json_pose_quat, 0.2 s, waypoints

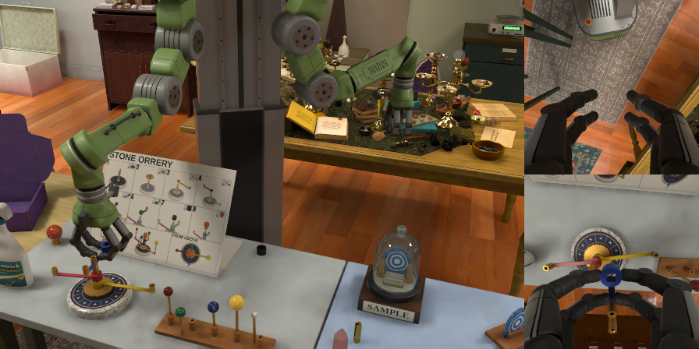R 427 -403 140, 0 1 -100, 45 89 1, 20, tips 18 -19 130, 18 18 130, -18 10 130, -18 -10 130. L 23 479 195, 0 0 -100, -98 18 0, 40, tips 18 28 147, 18 -28 147, -18 -28 147, -18 28 146. Base. Camera 1447 -259 847, -87 19 -46, 21 98 0
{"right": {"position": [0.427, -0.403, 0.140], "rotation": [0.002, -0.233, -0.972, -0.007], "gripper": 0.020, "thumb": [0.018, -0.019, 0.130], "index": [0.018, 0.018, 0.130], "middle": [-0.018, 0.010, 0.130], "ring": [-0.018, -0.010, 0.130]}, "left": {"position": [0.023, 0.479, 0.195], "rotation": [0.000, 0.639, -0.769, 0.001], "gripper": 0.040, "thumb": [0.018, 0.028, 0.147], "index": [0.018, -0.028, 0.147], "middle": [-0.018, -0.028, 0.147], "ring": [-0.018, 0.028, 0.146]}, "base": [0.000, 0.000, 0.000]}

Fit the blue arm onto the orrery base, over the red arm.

{"right": {"position": [0.423, -0.434, 0.135], "rotation": [0.001, -0.195, -0.981, -0.003], "gripper": 0.006, "thumb": [0.018, -0.012, 0.126], "index": [0.018, 0.007, 0.125], "middle": [-0.018, -0.001, 0.123], "ring": [-0.018, 0.001, 0.123]}, "left": {"index": [0.018, -0.028, 0.146], "middle": [-0.018, -0.028, 0.146]}}
